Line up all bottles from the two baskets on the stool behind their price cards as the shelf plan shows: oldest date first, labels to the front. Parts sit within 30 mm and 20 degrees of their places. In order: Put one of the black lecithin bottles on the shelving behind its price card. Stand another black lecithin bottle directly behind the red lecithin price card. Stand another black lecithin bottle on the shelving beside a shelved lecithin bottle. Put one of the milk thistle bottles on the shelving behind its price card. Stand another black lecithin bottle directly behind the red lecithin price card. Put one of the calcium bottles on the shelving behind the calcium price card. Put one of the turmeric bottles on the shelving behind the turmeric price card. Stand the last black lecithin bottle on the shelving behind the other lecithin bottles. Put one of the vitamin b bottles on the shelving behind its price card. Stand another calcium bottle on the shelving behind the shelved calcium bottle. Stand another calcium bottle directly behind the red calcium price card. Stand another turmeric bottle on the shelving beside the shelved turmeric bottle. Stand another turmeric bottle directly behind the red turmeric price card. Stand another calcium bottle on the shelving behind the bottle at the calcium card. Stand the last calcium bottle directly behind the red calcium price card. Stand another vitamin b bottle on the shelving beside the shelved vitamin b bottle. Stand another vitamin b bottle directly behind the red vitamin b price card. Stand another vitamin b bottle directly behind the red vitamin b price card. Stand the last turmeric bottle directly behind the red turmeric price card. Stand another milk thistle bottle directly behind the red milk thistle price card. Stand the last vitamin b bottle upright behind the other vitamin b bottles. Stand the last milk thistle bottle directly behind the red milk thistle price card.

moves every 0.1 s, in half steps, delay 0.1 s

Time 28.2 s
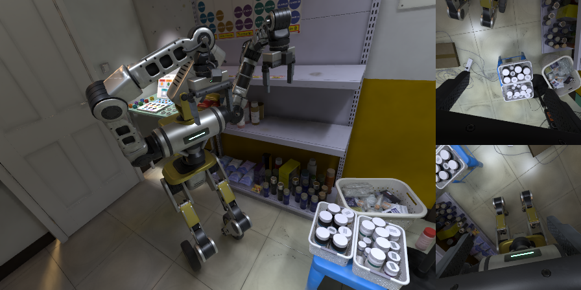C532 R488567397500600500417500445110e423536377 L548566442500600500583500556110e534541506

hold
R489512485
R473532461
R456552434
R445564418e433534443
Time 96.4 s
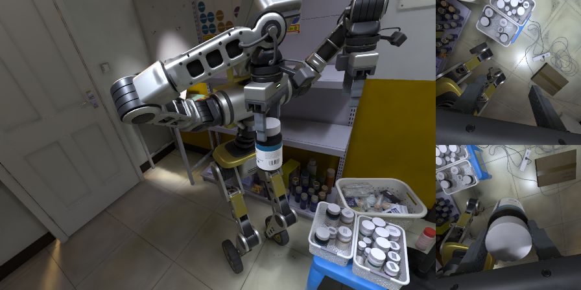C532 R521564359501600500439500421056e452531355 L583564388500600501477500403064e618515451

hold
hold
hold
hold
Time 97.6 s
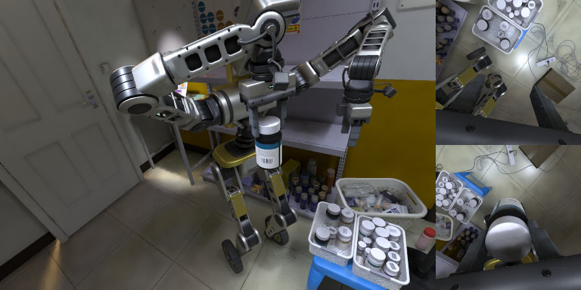C532 R522564359501600500403501478056e451527358 L591605391500600501477501403068e632532448

R500498500500532500500 L525628507498502499500e540584481
L526626506e536592484
L526626506e534600489
R500500500 L526628506e526596492
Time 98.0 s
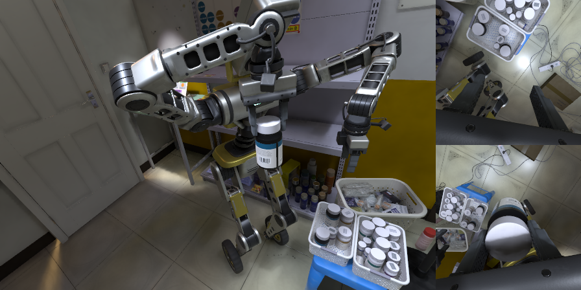C532 R522564359501600499400501492056e451526359 L596633393500600500476500403068e640552444

L528628506e515588492
L526628506500502500500e511590496
L526626506e506584496
L526626506
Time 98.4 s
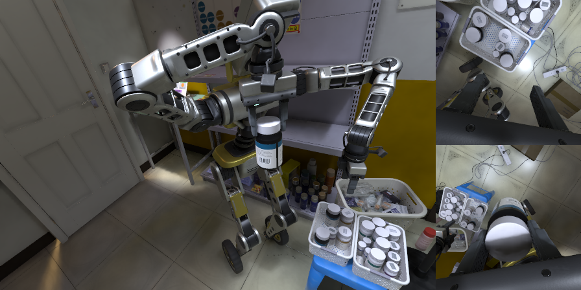C532 R522564359501600500400501492056e451526359 L602661394499600501475501403068e642571443

L526626506e495574496
L526628506498502499500e488580492
L528628506e484572488
L527628504e476570480
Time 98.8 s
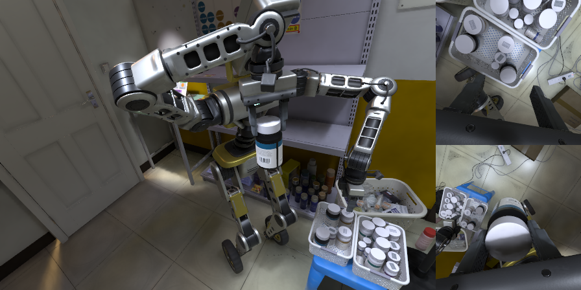C532 R522564359501600499400501492056e451526359 L607689396500600501474501403068e640587440

L527626504e471568478
L524624505e464570477
L522610504e463566480
L519588502498502499500
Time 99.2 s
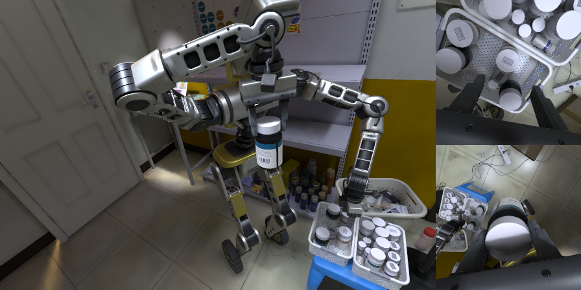C532 R522564359501600499400501492056e451526359 L613715398500600501474501404068e632602435

L512550499
hold
hold
hold
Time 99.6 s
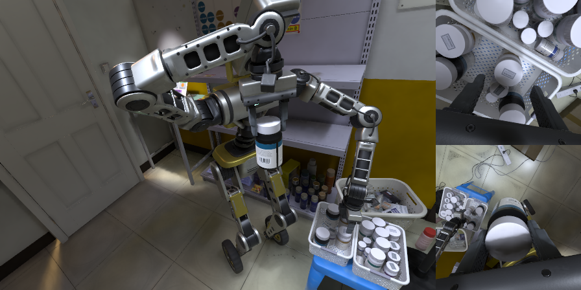C532 R522564359501600500400501492056e451526359 L614721398500600500473500404068e630606434

L503530499
L501562498
L498578499
L501574498
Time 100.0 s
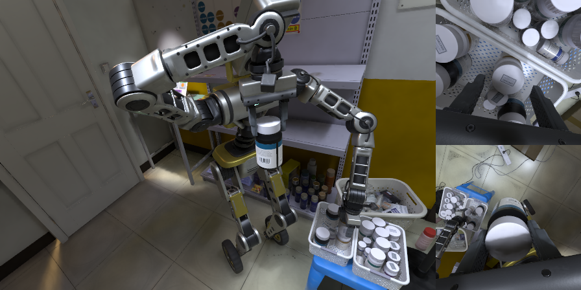C532 R522564359501600499400501492056e451526359 L614730397500600500473500404068e626611433

L500562500
L500544500
L501524498
hold
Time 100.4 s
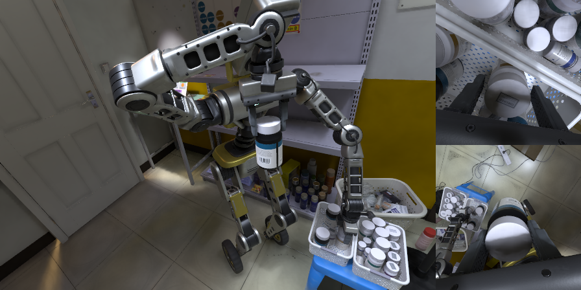C532 R522564359501600499400501492056e451526359 L614742398500600500473500404068e614623432

hold
hold
hold
hold
L499500502
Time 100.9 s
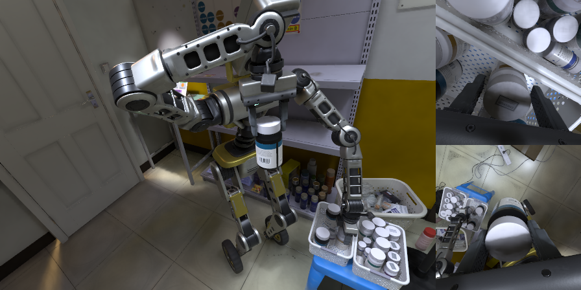C532 R522564359501600499400501492056e451526359 L614742397500600500473500404068e613624432

hold
hold
hold
L500500500500500500460
L500500500500500500460
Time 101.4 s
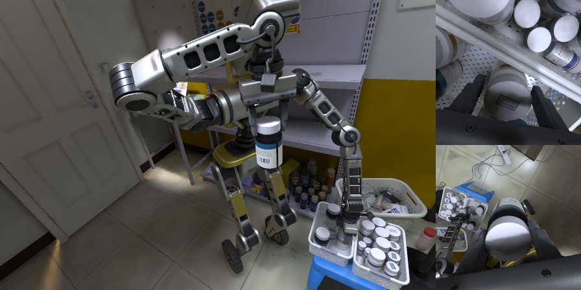C532 R522564359501600500400501492056e451526359 L614742397500600500473500404068e613624432

L500500500500500500460
L500500500500500500490
L500484500500500500490
L500458500500500500490
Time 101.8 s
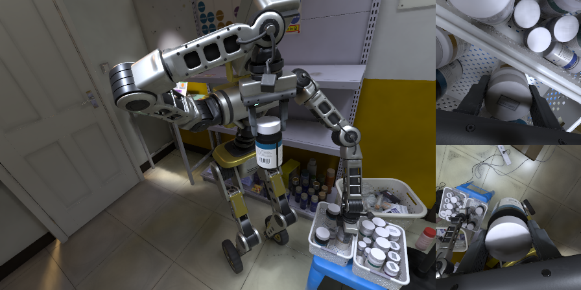C532 R522564359501600500400501492056e451526359 L614741398500600500473500404056e615623432

L503426499
L499400502
L499382502e575416528
L500374500e566418538
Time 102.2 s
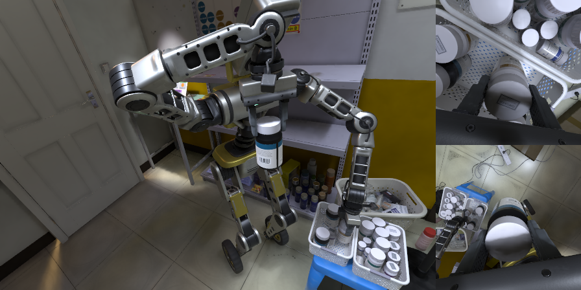C532 R522564359501600500400501492056e451526359 L614721398500600500473500404056e630607435

L497370496e556418535
L493370497e545422532
L487372499e534430531
L482372496e528430531
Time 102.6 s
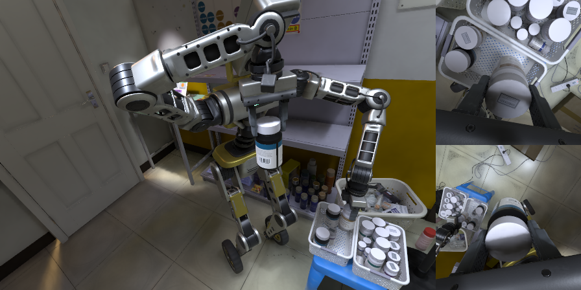C532 R522564359501600500400501492056e451526359 L613694397500600500473500404055e640590443

L478372494
L477372493
L475374493
L472374494e506450511
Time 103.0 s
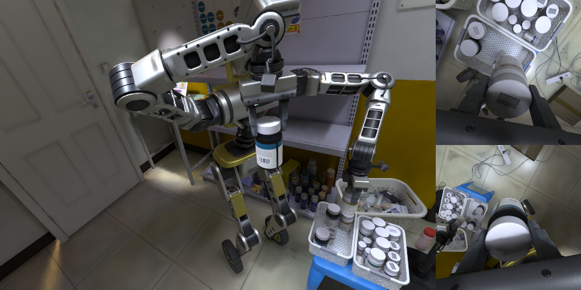C532 R522564359501600500400501492056e451526359 L608667396500600499473500404055e643578449

L470374493e506448507
L468374492e501448503
L468376492e497448496
L468374492
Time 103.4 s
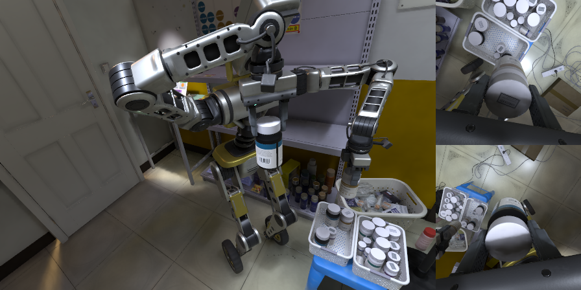C532 R522564359501600500400501492056e451526359 L602640394500600499473499404055e644567450

L468374492
L468374492
L467376491
L467374491e481438480
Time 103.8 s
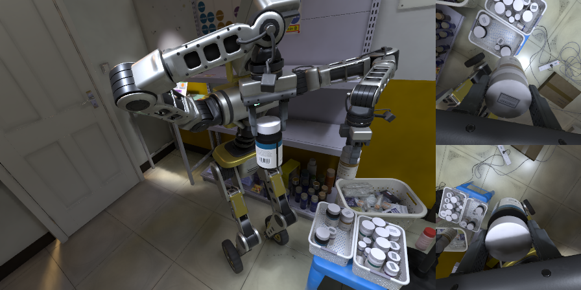C532 R522564359501600499400501492056e451526359 L595613393500600500473500404055e642556448

L468374492e475428484
L468376492e474432485
L468376492e469438481
L468376492
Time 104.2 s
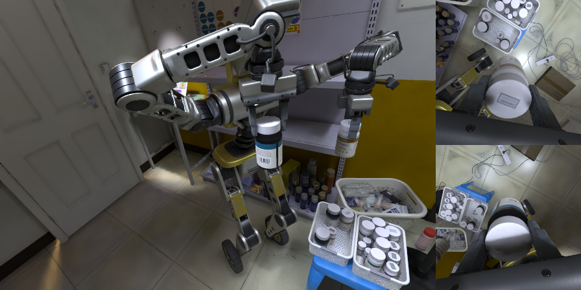C532 R522564359501600499400501492056e451526359 L588586391500600500473500404055e636542444

L470384493
L474398494
L482428496
L492466498
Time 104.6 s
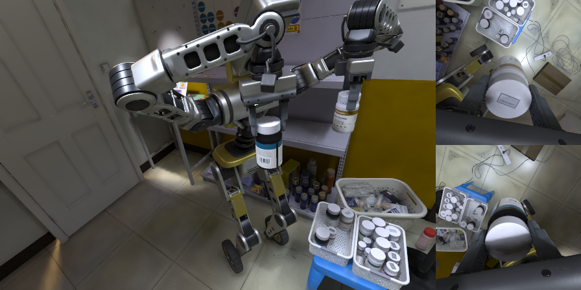C532 R522564359501600499400501492056e451526359 L583565390500600500473500404055e629532440

L498492499
hold
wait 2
B499500501
B496500504
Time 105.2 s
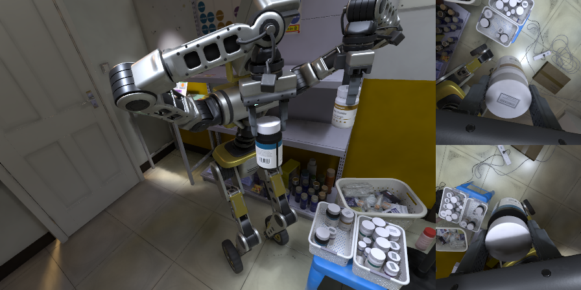C532 R522564359501600500400501492056e451526359 L583564389500600500473500404055e629532440

B491500511
B484500520
L501498503 B477499528
B470499536
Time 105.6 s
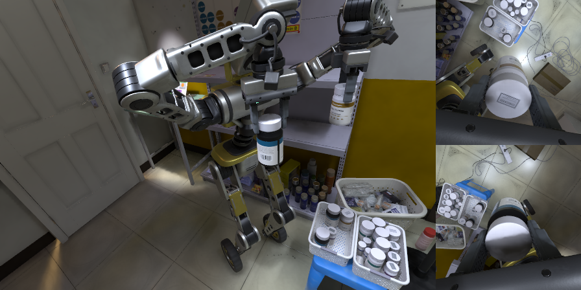C532 R524564365501600500401501486056e453526361 L583564399500600500478500402055e626532452

B464499543
R501498503 B459498551
B454497557
B449497563
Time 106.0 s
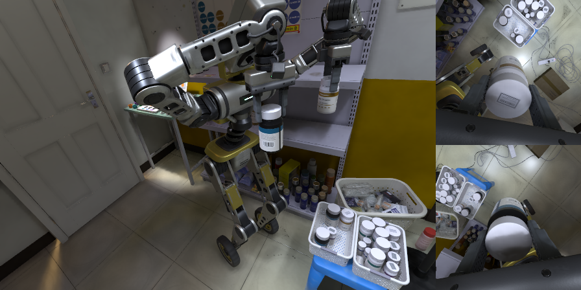C532 R528564382501600500404501472056e458526368 L582564424500600500493500400055e616532483

B445497568
L499498504 B442496573
B439496576
B436495579
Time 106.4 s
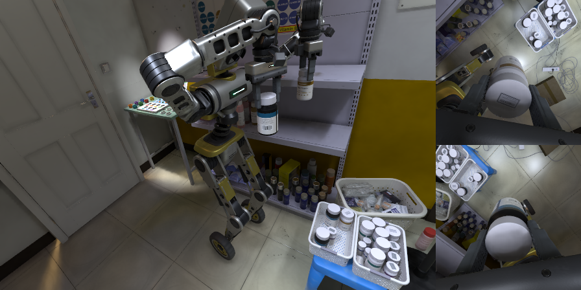C532 R529564408501600500412501452056e464526379 L572564460500600500514500401055e594532525

R498498501 B433495582
B432495584
B432495584
B433494583
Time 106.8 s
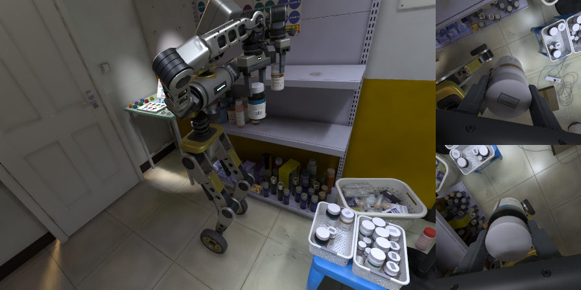C532 R523564437501600500427501432056e467526393 L552564499500600500538500408055e557532567

B434495582
B435495581
B437495578
B440496575
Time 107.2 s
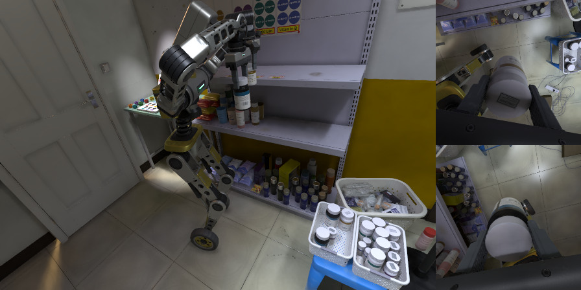C532 R510564463501600500445500416056e467526407 L524564530500600500559500420055e513532597

B443497570
B447497565
B452497559
B457498553
